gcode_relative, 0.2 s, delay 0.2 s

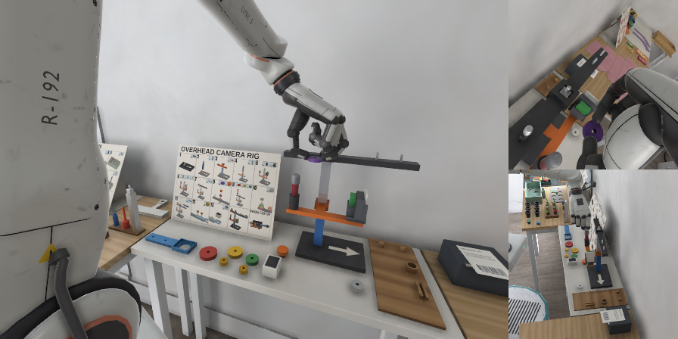R 606 34 319, 0 0 -100, 44 -90 0, 14, tips 25 42 155, 25 90 157, 9 64 89, -14 61 80, -31 59 73. Camera 74 -211 481, 72 62 -31, 65 -76 1

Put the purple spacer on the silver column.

G91 G1 X26.1 Y0.2 Z10.3 A0.0 B-0.1 C-0.6 S0.0
